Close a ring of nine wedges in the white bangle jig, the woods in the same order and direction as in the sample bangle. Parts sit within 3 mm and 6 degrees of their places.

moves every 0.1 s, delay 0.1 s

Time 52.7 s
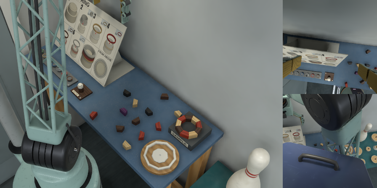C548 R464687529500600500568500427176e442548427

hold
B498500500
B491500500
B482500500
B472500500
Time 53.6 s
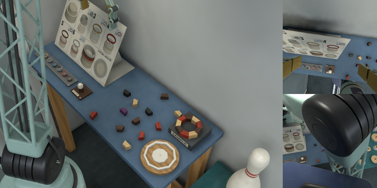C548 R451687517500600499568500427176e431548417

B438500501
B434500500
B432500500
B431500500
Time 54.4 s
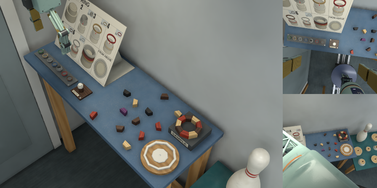C548 R411687480500600500568500427176e391548380

B447500501
B454501500
B461501500
B469500500
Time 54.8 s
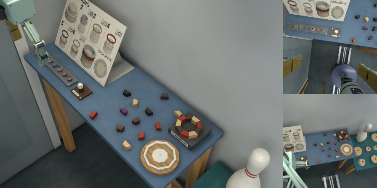C548 R395686466501600500568500427176e374548365

B478499500
B488500500
hold
hold
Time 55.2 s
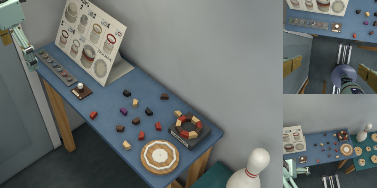C548 R389686460501600500568500427176e367548358

hold
hold
hold
hold
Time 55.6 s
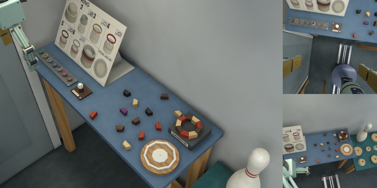C548 R390687461500600500568500427176e367548358

R505503499500499500460
R512506499500498500460
R520512498500497500460
R525517497500496500460
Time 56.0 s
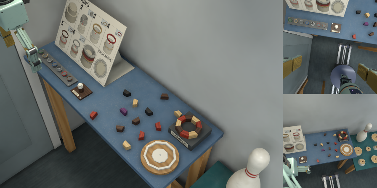C548 R393688460500600500570500428169e368548359

R529523495500496500460
R531526495500496499460
R532530496500496499460
R533532496500496499460
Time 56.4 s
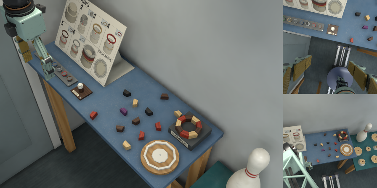C548 R405698459499600499574500432118e374550363

R534535496501496499460
R533536496501496498460
R532537496501496498460
R532537496500496498466
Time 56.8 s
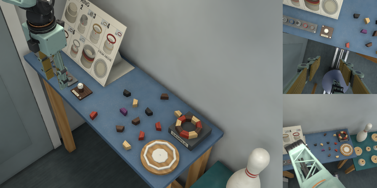C548 R419713457499600499578501437061e382555371

R532539495500496498500
R532541495501496498500
R531541494501496498500
R531539494501496498500
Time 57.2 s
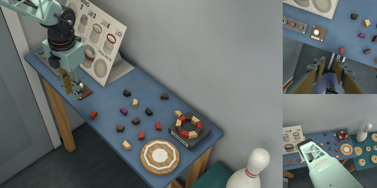C548 R432729455499600499581501442034e393561380

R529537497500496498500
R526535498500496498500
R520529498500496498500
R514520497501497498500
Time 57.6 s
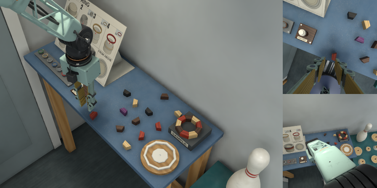C548 R443745454499600499585501447034e404569389

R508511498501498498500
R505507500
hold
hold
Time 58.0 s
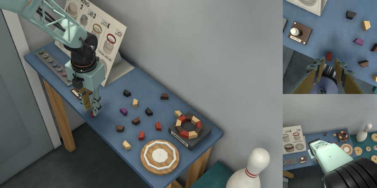C548 R447749453500600500586500449034e408572392

hold
hold
R502500520500497500500
R505499538500494500500
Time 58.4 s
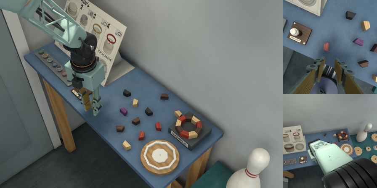C548 R447749454500600500586500449034e408572392

R505501537500495500500
R502502521500497500500
R500501508
R500502503
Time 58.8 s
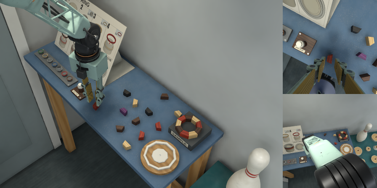C548 R448749466500600499589499455034e408577399

hold
hold
R500506500
R501512500
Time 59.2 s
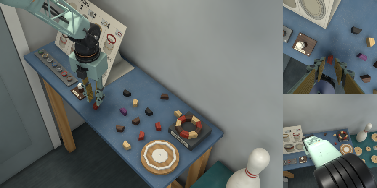C548 R448750466500600500589500455034e409577399

R500516500
R500513500
R500509500
R500507500
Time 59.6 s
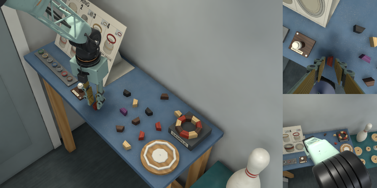C548 R448755466500600500589500455034e410580402

R500504500
R500502500
hold
R500500500500500499481
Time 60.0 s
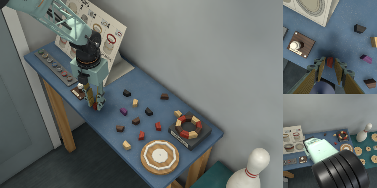C548 R448757466500600500589500455034e411581403

hold
hold
hold
hold
